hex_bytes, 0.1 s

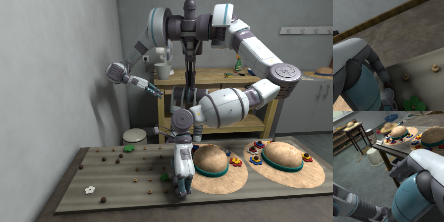R -85 339 1051, 58 62 53, 65 4 -76, 119, tips 21 -14 152, 30 130 154, 6 130 155. L 37 524 457, -12 99 -7, -24 4 97, 5, tips 24 -39 133, 27 -73 135, 8 -54 93. Base. Camera 541, 0 41 91, 100 1 0

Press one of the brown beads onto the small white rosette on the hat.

800800800800800800000800800800800800800800800800800800800800800800FFF8007D27EF8018367EE800800800800800800
